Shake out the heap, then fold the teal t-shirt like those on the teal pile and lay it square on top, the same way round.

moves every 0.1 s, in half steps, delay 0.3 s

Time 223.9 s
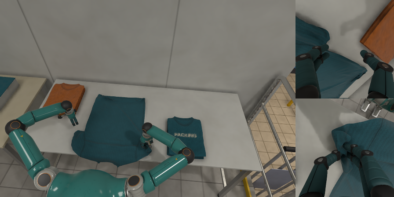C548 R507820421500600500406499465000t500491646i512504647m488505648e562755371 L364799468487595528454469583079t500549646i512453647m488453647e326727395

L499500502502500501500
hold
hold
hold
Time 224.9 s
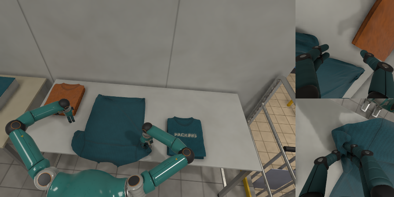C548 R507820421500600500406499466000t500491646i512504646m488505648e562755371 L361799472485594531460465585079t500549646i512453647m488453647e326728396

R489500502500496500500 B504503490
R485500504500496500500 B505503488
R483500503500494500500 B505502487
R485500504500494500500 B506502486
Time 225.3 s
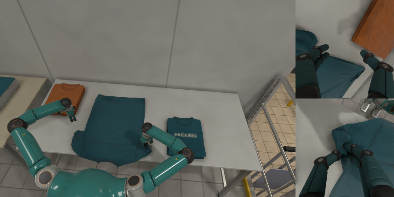C548 R507820421499600500406499465000t500491646i512504646m488505648e562756371 L363799474486594531462465586079t500549646i512453647m488453647e327728399

R483500503500494500500 B507503484
R480500503500494500500 B508504482
R478500504500492500500 B508504482
R478500504500492500500 B508504481
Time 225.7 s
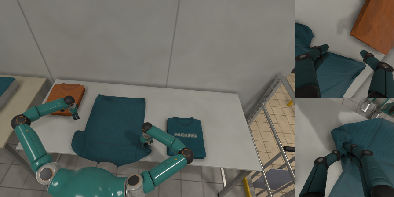C548 R507820421499600500406499465000t500491646i512504646m488505648e562757371 L370799480487594532466465587079t500549646i512453647m488453647e330728408

R476500502500492500500 B508504480
R475500504500492500500 B509504478
R473500503500490500500 B509504478
R475500504500490500500 B510505478
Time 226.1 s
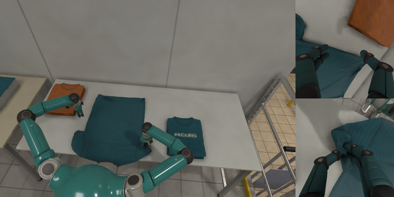C548 R507820422500600500406500465000t500491646i512504646m488505648e562758371 L378799487489594533471466589079t500549646i512453647m488453647e335728417

R473500503500490500500 B510505477
R472500504500490500500 B510505476
R472500504500490500500 B510505476
R473500503500492500500 B510505476
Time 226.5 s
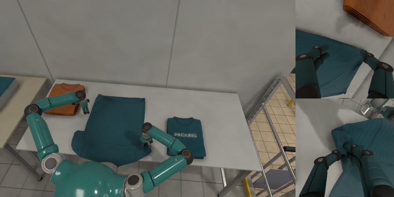C548 R507820422500600500406500465000t500491646i512504646m488505648e561759371 L388799495491594533477466591079t500549646i512453647m488453647e340728428

R472500504500490500500 B510505476
R472500504500490500500 B511505476
R472500504500490500500e486494522 B511504476
R473502503500490500500e488496521 B510504477
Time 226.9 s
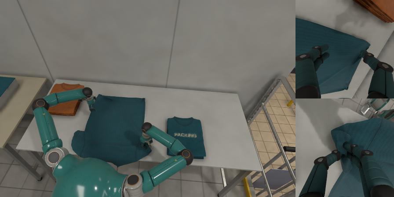C548 R507820422500600500406500465000t500491646i512504646m488505648e561760371 L398799501493594534483466592079t500549646i512453647m488453647e346728437

R473500503499492502500 B509505477
R473500503499492502500 B509505478
R474498506500492500500 B510504478
R478500504500492500500 B509504479
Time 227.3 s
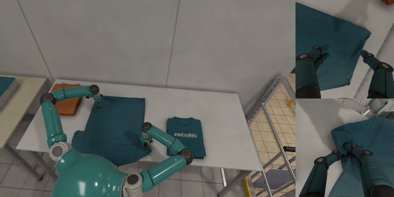C548 R507820422500600500407500465000t500491646i512504646m488505648e561760371 L412799509496594534491466593079t500549646i512453647m488453647e355728450

R479502502500492500500 B509504480
R477500501500492500500 B508504481
R478498504500492500500 B508504482
R480500503500492500500 B507504483
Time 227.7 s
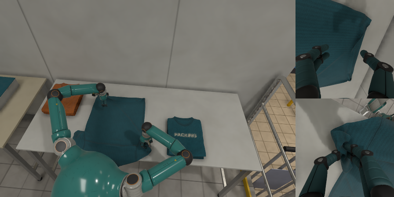C548 R507820422499600499406499465000t500491646i512504646m488505648e561761370 L422799514498594534496466594079t500549646i512453647m488453647e361728457

R483500503500494500500 B506503484
R484500501500494500500 B506502486
R484500501 B506502488
R486500502500496500500 B505503489
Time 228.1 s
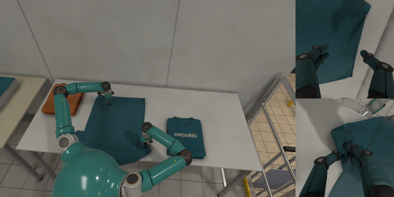C548 R507820422499600500406499465000t500491646i512504646m488505648e561761370 L433799518500594534502466594079t500549646i512453647m488453647e369728466

R489500502500496500500 B504502490
R492500501500496500500 B503502492
R494500501 B502501494
R494500501500498500500 B502501495
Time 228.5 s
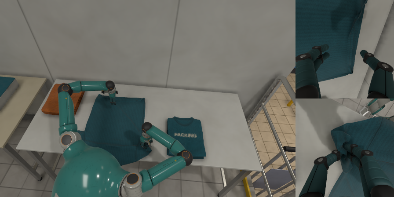C548 R507820422500600500406499465000t500491646i512504646m488505648e561762370 L440799520502594534505466594079t500549646i512453647m488453647e374728470

hold
hold
hold
hold
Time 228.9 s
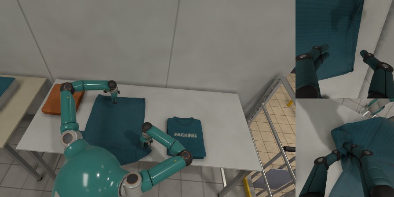C548 R507820422500600500406500465000t500491646i512504646m488505648e561762370 L443799521502594534507466594079t500549646i512453647m488453647e376728472

hold
hold
L489500509500506500500
L474502518500514500500
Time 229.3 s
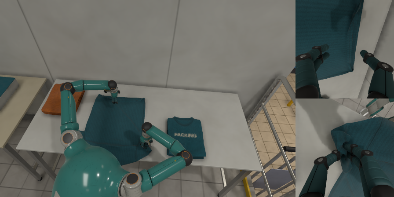C548 R507820422500600500406500465000t500491646i512504646m488505648e560762370 L443799521502594534507466594079t500549646i512453647m488453647e376728472

L462506529501522498500
L457508535503526500500
L456512537503528500500
L458516534503528500500
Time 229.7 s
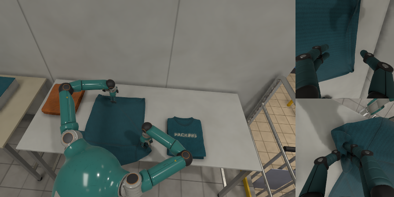C548 R507820422500600500406499465000t500491646i512504646m488505648e561762370 L438800524506594534516465592079t500549646i512453647m488453647e370730471

L462520532503528500500
L468524531501528498500
L470526530501528498500
L472530532503526500500
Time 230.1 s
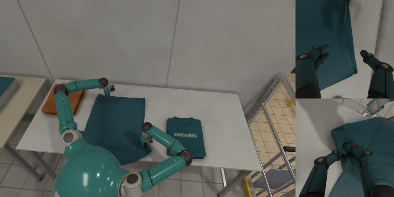C548 R507820422500600500406499465000t500491646i512504646m488505648e561762370 L430802531513593534533464587079t500549646i512453647m488453647e364733470

L476542530502516501500
L481552526500506500500e510514510
L488552521e513510509
L491542516
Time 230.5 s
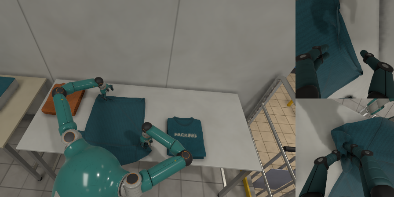C548 R507820422500600500406500465000t500491646i512504646m488505648e561762370 L423810539520593532550463578079t500549646i512453647m488453647e360738470

L494524508
L499508502
hold
hold
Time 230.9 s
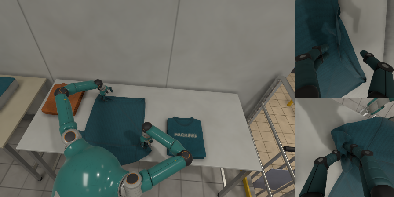C548 R507820422500600500406500465000t500491646i512504646m488505648e560762370 L421819542520593531550463578079t500549646i512453647m488453647e362741472

hold
L500502500
L500504500
L500508500
L500510500
L500512500
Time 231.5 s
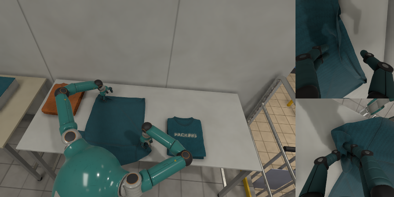C548 R507820422500600500406499465000t500491646i512504646m488505648e560762370 L421819542520593531550463578079t500549646i512453647m488453647e362741472

L501512498
L501512498
L500510500
L500508500
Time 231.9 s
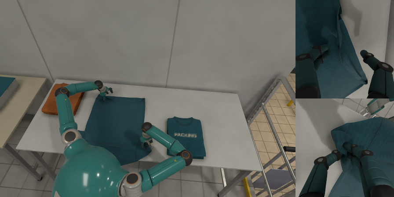C548 R507820422500600500406499465000t500491646i512504646m488505648e560762370 L421821542520593532550463578079t500549646i512453647m488453647e363741473

L500500500i500499500m500499500
hold
hold
hold
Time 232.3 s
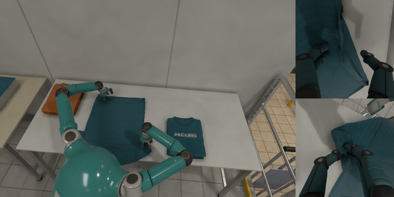C548 R507820422500600500406500465000t500491646i512504646m488505648e560762370 L421823542520593531550463578078t500549646i512453647m488453646e363742473

Li500498500
hold
Lm500498500
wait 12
L500500500
L499494504501500498500
L501490508i500498500
L504492515i500499500m500500501
L508496523i500501500m500501500
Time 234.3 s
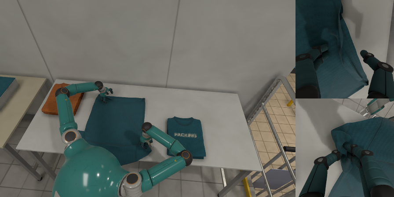C548 R507820422500600500406499465000t500491646i512504646m488505648e560762370 L422822542520593531550463578080t500549646i512452647m488452647e363742473

L512500528
L513502529
L513500529
L513500527
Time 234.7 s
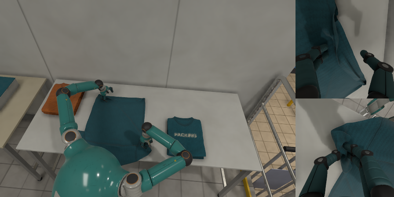C548 R507820422500600500406500465000t500491646i512504646m488505648e560762370 L422821545521593532550462578080t500549646i512451647m488451647e365742474

L518500520
L523500516
L528500513
L531500508
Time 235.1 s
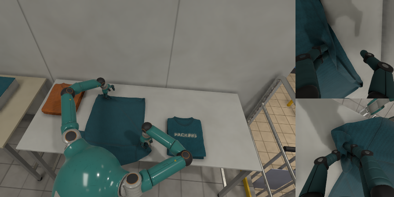C548 R507820422500600500406500465000t500491646i512504646m488505648e560762370 L425821552521593532550462578080t500549646i512452647m488452647e372745477

L532500506
L531500505
L530500502501502498500
L529500501
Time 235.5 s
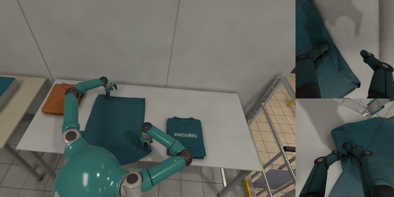C548 R507820422500600500406500465000t500491646i512504646m488505648e560762370 L431821554521593532550462578080t500549646i512452647m488452647e377746478

L529500501
L529500501503500500500
L530500500503502500500
L530500500501502498500
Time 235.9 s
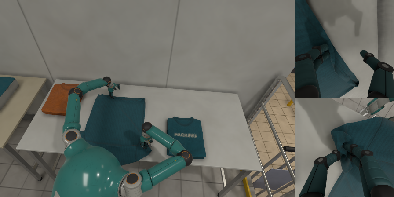C548 R507820422500600500406500465000t500491646i512504646m488505648e560762370 L438821555521592532550462577080t500549646i512452647m488452647e384747479

L531500498501502498500
L530500497
L531498495504502498500
L531498495
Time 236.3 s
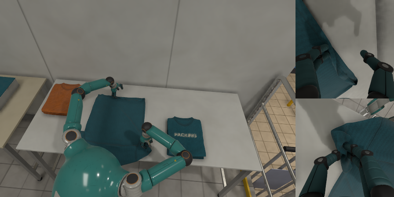C548 R507820422500600500406500465000t500491646i512504646m488505648e560762370 L444821555522592533551460576080t500549646i512452647m488452647e387748480

L529500494
L532500494501502498500e523494499
L526498494
L518498496
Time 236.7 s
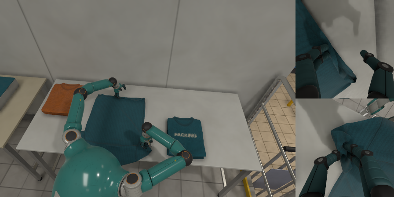C548 R507820422500600500406500465000t500491646i512504646m488505648e560762370 L452821554523591534551458575080t500549646i512452647m488452647e392748480

L508500496
L503500500
hold
hold
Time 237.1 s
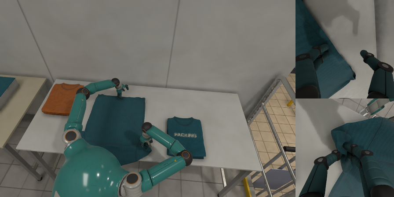C548 R507820422500600500406499465000t500491646i512504646m488505648e560762370 L457821553524591535552458574080t500549646i512452647m488452647e395747480

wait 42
L510484493499506502500t500499500i500502500m500502500
L521470485498514503500t500491500i500510500m500510500
L531462481495522504500t500489500i500512500m500512500
L538464478495528506500t500490500i500512500m500512500
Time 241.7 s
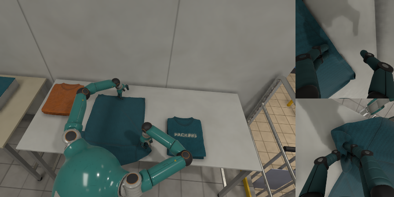C548 R507820422500600500406499465000t500491646i512504646m488505648e560762370 L457820553524591534552458574079t500549646i512452647m488452647e395747479

L541478478499528509500t500496500i500505500m500505500
L537492480503526512500t500496500i500505500m500504500
L536500481505526514500i500502500
L537500480505528514500t500487497i500510498m500510498
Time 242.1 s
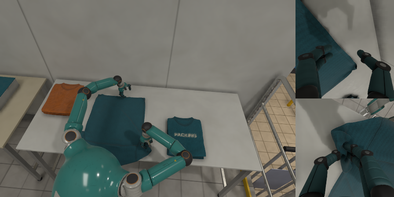C548 R507820422500600500406500465000t500491646i512504646m488505648e560762370 L464813548526593527566462565057t500538646i512464647m488464647e400746479

L536500481507528515500t500496499i500503499m500503499
L535500483507526515500t500501500i500499500m500499500
L535502483505526514500i500496501m500496501
L535502483505526514500t500503501
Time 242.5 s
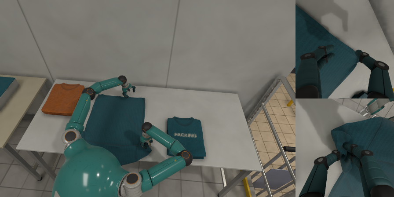C548 R507820422500600500406500465000t500491646i512504646m488505648e560762370 L472812544522594526581468548044t500531644i512470646m488470646e408746478

L533502482505526514500
L533500485505528514500
L531500485507528515500
L531504485507526515500
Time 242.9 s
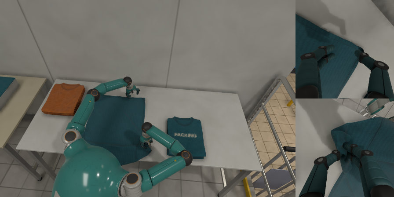C548 R507820422500600500406500465000t500491646i512504646m488505648e560762370 L479813541517595525591475532050t500534645i512467646m488467646e414747476

L529504487506526512500
L529504487506526512500
L525504489507526515500
L525504489507528515500
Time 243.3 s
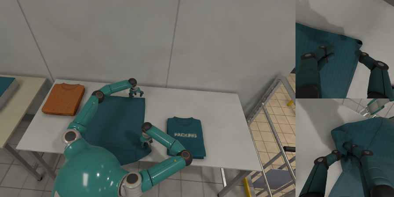C548 R507820422500600500406500465000t500491646i512504646m488505648e560762370 L486813538512596527598484511050t500534645i512467647m488467646e422748474

L524506490505528514500
L521506491505526514500
L515506493505520511500
L511504495504516508500
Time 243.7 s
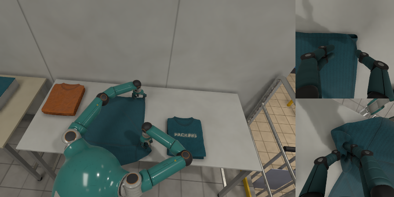C548 R507820422500600500406500465000t500491646i512504646m488505648e560762370 L492814535508595529599496487050t500534645i512467647m488467646e432752470

hold
L503502500
L500500503500500500500
L500500500
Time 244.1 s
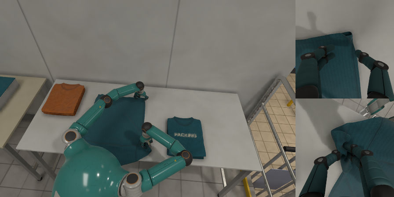C548 R507820422500600500406500465000t500491646i512504646m488505648e560762370 L495815533505595531596504473050t500534645i512467647m488467646e436753468

hold
hold
hold
hold
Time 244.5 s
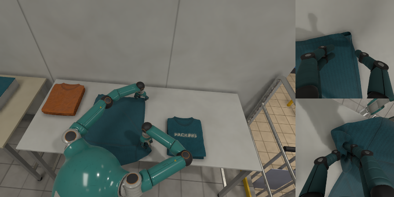C548 R507820422500600500406499465000t500491646i512504646m488505648e560762370 L495815533505595531596504472050t500534645i512467647m488467646e436753468

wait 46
L505504511504500501500t500498500i500502500m500502500
L508508520510498500500t500495500i500505500m500505500
L512516524516498499500
L514520528518498499500t500498500i500501500m500501500
L514526525518500499500t500492498i500506499m500506499
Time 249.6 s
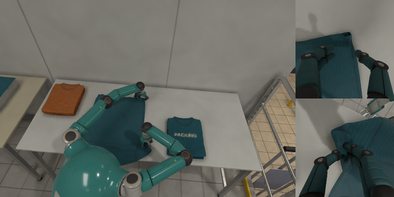C548 R507820422500600500406500465000t500491646i512504646m488505647e560762370 L496815535505594533596505473049t500533645i512468647m488468646e438755466

L510528520517500500500t500498500i500502500m500502500
L509526514t500492498i500506499m500506499
L507522507503498500500t500502501i500500501m500499501
L504514501
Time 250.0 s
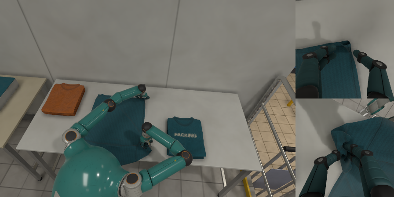C548 R507820422500600500406500465000t500491646i512504646m488505647e560762370 L499820541505589545596507475037t500527645i512473646m488473646e441761464

L500504500e500502500
Li500499500m500499500e495496506
hold
hold
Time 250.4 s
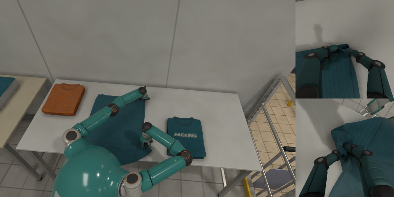C548 R507820422500600500406499465000t500491646i512504646m488505647e560762370 L500824542505588547597508476036t500527645i512474647m488473647e445766461

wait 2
L500502500
L502506501
L502510501
L500512500
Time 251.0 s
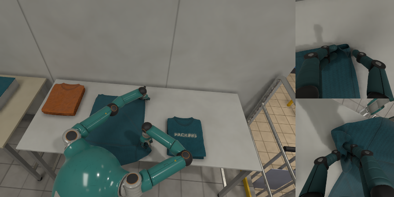C548 R507820422500600500406500465000t500491646i512504646m488505647e560762370 L500824542505588547597508476038t500528645i512473647m488473647e445766461

L500512500
L500512500e507512490
L500500500e498498499
hold
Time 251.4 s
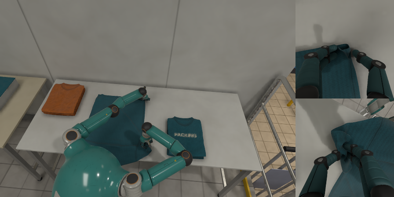C548 R507820422500600500406500465000t500491646i512504646m488505647e560762370 L500826542505588547597508476038t500528645i512473647m488473647e447769459

hold
hold
hold
hold
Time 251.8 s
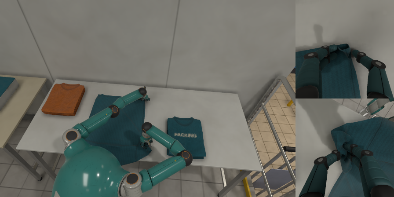C548 R507820422500600500406500465000t500491646i512504646m488505647e560762370 L500826542505588547597508476038t500528645i512473647m488473647e447769459

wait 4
Lt500498500i500503500m500502500
L500500500502500501500t500495500i500505500m500505500
L501502498i500505500
L500502497t500495500i500505500m500505500
L498502499500500500500t500495500i500505500m500505500
Lt500495500i500505500m500505500
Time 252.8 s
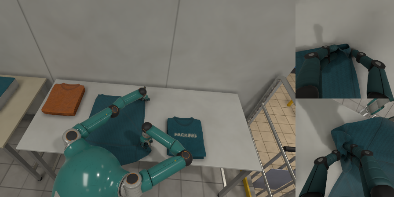C548 R507820422500600500406500465000t500491646i512504646m488505647e560762370 L499826542504588548597508476034t500526645i512475647m488474646e447769459

L501502498500500500500t500495500i500505500m500505500
Lt500495500i500506500m500505500
Lt500495500i500506500m500505500
Lt500495500i500506500m500505500e514514488
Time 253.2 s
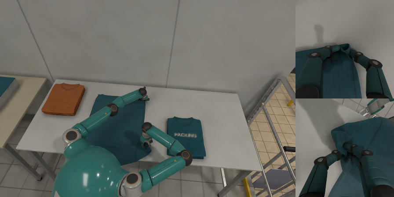C548 R507820422500600500406500465000t500491646i512504646m488505647e560762370 L499826542504588548597509476021t500519645i512482647m488480646e445767461

Lt500495500i500506500m500505500
Lt500495500i500506500m500505500
Lt500495500i500506500m500505500
Lt500495500i500506500m500505500
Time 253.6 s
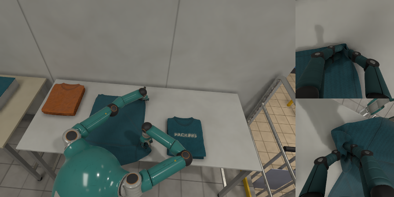C548 R507820422500600500406500465000t500491646i512504646m488505647e560762370 L500826542504588548597509476011t500514645i512487647m488484647e446768460

Lt500495500i500506499m500505500
Lt500495500i500507499m500505500
Lt500494500m500506500
Lt500494497i500506497m500504498
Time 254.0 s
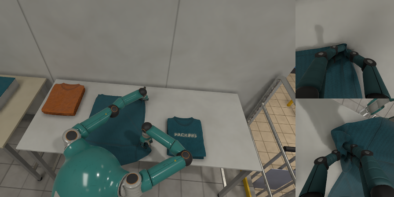C548 R507820422500600500406500465000t500491646i512504646m488505647e560762370 L499825542504588548597509476001t500509646i512494648m488488647e446768459

Lt500481490i500516492m500514494
Lt500471482i500525487m500522489
Lt500469479i500528484m500525487
Lm500524488
hold
Lt500470480
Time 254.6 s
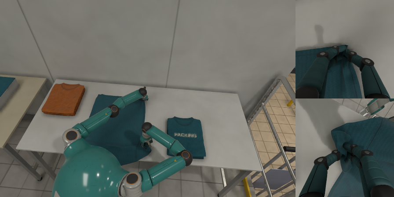C548 R507820422500600500406500465000t500491646i512504646m488505647e560762370 L499826542504588548597509476000t500505646i512496647m488492646e447768459

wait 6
L499504502
L498502503
L496502505e491496509
L495502504e484490518
L493502503e483488520
L493502503e485490514
L496502502e493494507
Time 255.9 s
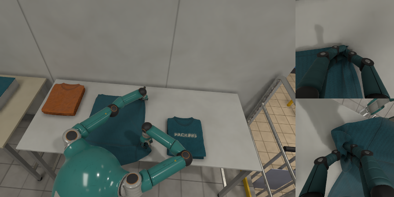C548 R507820422500600500406499465000t500491646i512504646m488505647e560762370 L499825542504588548597509476000t500505646i512496647m488492646e445767461

Le498498503
hold
hold
hold
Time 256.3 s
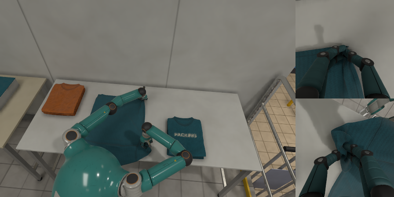C548 R507820422500600500406500465000t500491646i512504646m488505647e560762370 L498826543504588548597509476000t500505646i512496647m488492646e442765463

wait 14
R500486503500504500500 L499494502
R500472507500508500500 L496482502500498497500
R496458509500512500500 L490470503499496494500
R491452509501514498500 L488466503499496494500i500526485
R489450509501516498500 L488468503501498496500
